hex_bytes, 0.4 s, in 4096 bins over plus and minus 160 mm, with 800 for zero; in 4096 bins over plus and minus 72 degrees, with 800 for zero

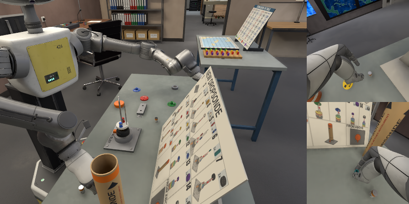R -164 539 379, 24 96 17, 65 -3 -76, 0, tips 16 38 134, 17 61 135, 7 47 76, -11 43 67. L 247 469 767, -3 95 -31, -99 3 17, 17, tips 15 -28 134, 17 -74 135, 7 -47 80, -11 -43 71. Base. Camera 566, -1 52 86, 100 1 0

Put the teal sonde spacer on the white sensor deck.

98D74F5AB8048027F3FFF8158687CE81C79F7C68018017CF80080F7CF800800800800800800D67800800800800800800800800800800800800800800800
